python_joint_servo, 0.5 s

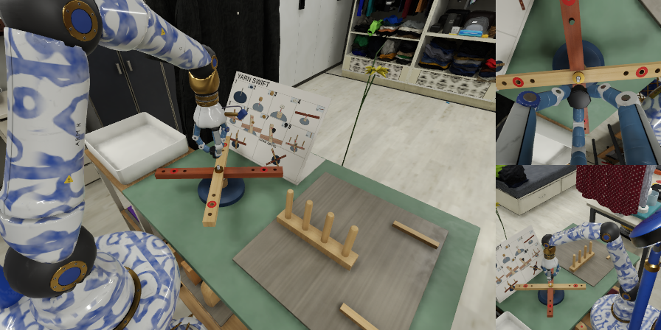R joints -8 21 13 101 -6 59 -164, 487 137 992, 1 0 -100, -99 -12 -1, 29, tips 0 -21 146, 20 12 146, -20 12 146. Torso joints 517. Base. Camera 127 -372 1419, 54 56 -63, 70 -72 -4
arm.servo_j([-0.135, 0.362, 0.222, 1.762, -0.100, 1.023, -2.865])
arm.gripper.move(0.029)
arm.move_thumb(0.000, -0.021, 0.146)
arm.move_index(0.020, 0.012, 0.146)
arm.move_middle(-0.020, 0.012, 0.146)
torso.move(0.517)
base.move(0.000, 0.000, 0.000)

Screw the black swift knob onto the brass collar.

arm.servo_j([-0.132, 0.387, 0.221, 1.773, -0.102, 0.995, -2.865])
arm.gripper.move(0.014)
arm.move_thumb(0.000, -0.008, 0.139)
arm.move_index(0.000, 0.000, 0.136)
arm.move_middle(-0.001, 0.000, 0.136)
